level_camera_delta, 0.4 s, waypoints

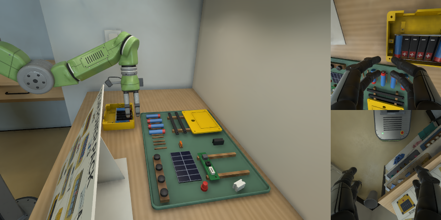R -446 274 115, 0 100 0, 54 0 84, 126, tips 18 -74 147, 18 74 147, -18 74 147, -18 -74 147. L -114 361 617, 7 98 -19, -19 20 96, 22, tips 18 19 146, 18 -19 146, -18 -19 146, -18 19 146. Base. Camera 1237, 2 49 87, 100 -5 0

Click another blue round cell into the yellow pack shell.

R501501500 L572511463529500499501i500500500m500500500r500500500 B500500500
